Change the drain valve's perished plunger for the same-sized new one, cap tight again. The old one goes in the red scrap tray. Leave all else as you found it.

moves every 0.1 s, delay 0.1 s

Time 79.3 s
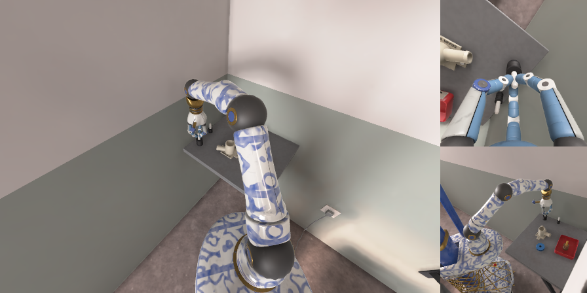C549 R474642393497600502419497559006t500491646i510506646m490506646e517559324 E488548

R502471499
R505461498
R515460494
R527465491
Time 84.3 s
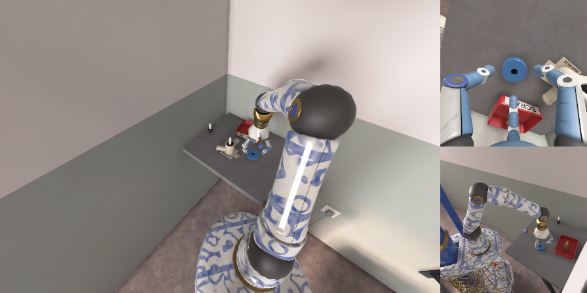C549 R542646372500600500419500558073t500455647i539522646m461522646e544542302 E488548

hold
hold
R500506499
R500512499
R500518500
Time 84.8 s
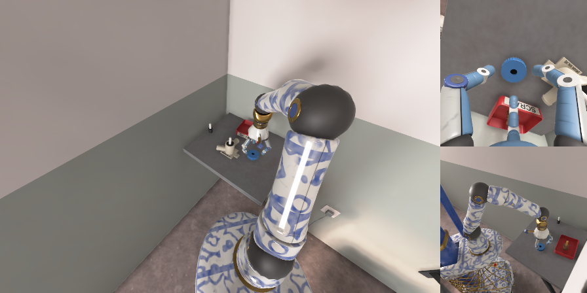C549 R542647372500600500419500558073t500455647i539522646m461522646e544542302 E488548

R500521500
R499517500
R499511500
R500505500
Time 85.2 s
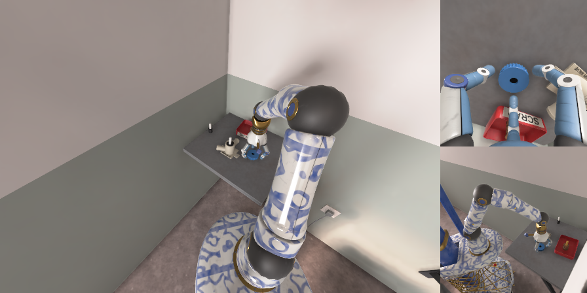C549 R542655372500600500419500558073t500455647i539522646m461522646e545544306 E488548

R500502500
hold
hold
Rt500503500i498499500m502499500
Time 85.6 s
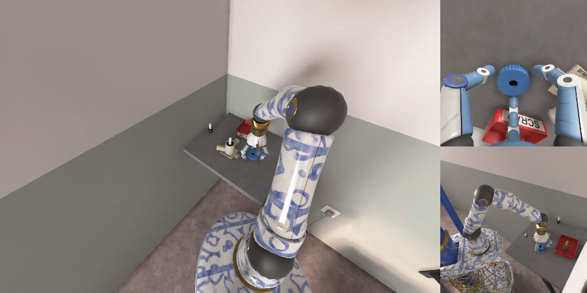C549 R542656372500600500419500558073t500455647i539522646m461522646e545545307 E488548

Rt500505500i496498500m504498500
Rt500505500i496498500
Rt500505500i496498500m504498500
Rt500505500i496498500m504498500
Rt500505500i496498500m504498500
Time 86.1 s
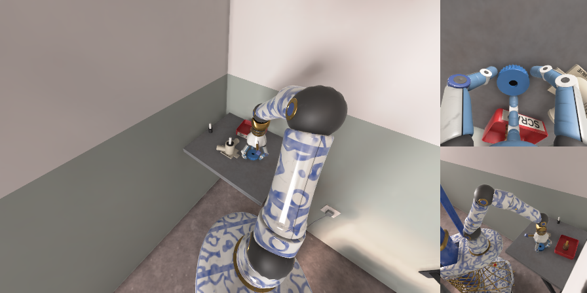C549 R542656372500600500419500558064t500461647i535520646m465520646e545545306 E488548

Rt500505500i496498500m504498500
Rt500505500i496498500m504497500
Rt500501500i496498500m500499500
Rt500504499i495497499m506496499
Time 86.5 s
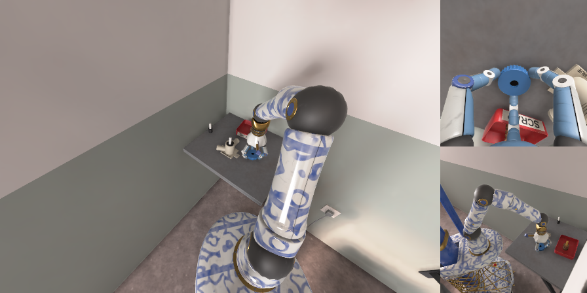C549 R542656372500600500419500558056t500466647i531518647m468519647e545545306 E488548

Rt500513495i485491494m517490494
Rt500521492i476485489m527485488
R500499500500499500500t500523491i474484487m528484487
R500494500500492500500t500522492i474485488
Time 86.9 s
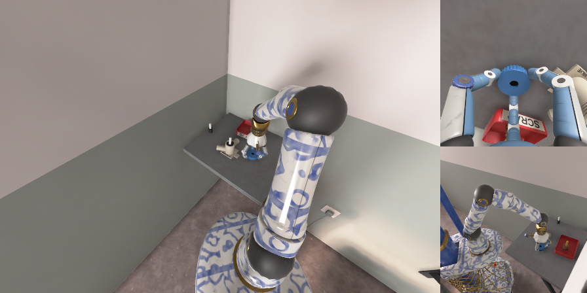C549 R542656372500600500419500558052t500467646i529517646m470518646e545545306 E488548

R500487500500484500500t500521492
R501478499500473500500
R501471500500463500500
R499465500499458500500
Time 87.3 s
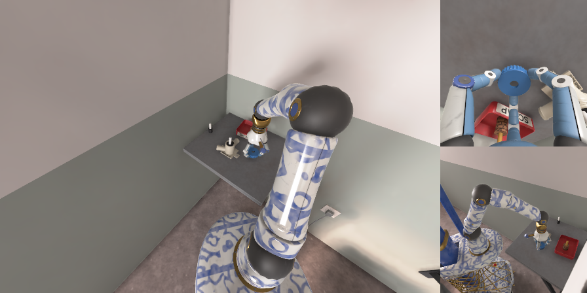C549 R542651372500600500407500537052t500468646i529517646m470518646e546543303 E488548

R497462501499457500500
R492462501499456500500
R486464503500455500500
R477472506500456500500
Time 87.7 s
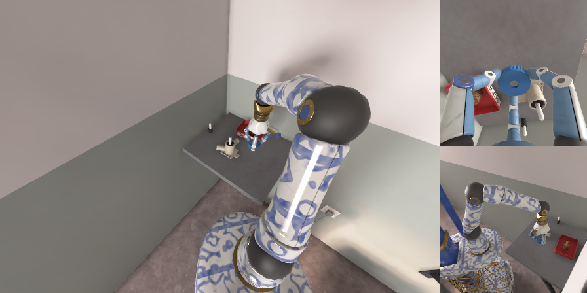C549 R541635373500600500404500473052t500468646i529517646m470518646e546540297 E488548

R469480508500455500500
R463490509499455500500
R462497510500456500500
R463503510500456500500
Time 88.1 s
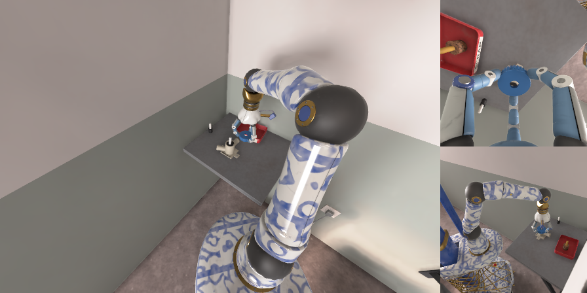C549 R528625376500600500442500418051t500468646i529517646m470517646e545541299 E488548

R467507508500456500500e504511519
R477511506500461500500
R487514503500467500500
R495513501500477501500
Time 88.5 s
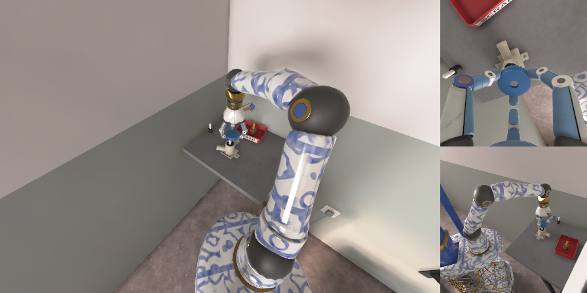C549 R514628379500600500503500400051t500468646i529517646m470517646e546545307 E488548

R499510500500485501500
R501506500500493500500i475484488m527485487
hold
hold
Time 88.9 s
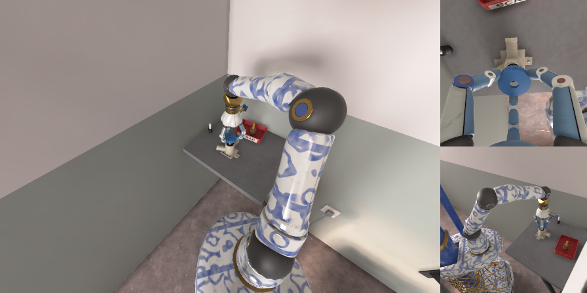C549 R513633379500600499528499404051t500468646i529517646m470518646e548547309 E488548

hold
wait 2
R500502500
R500504501
R500505501
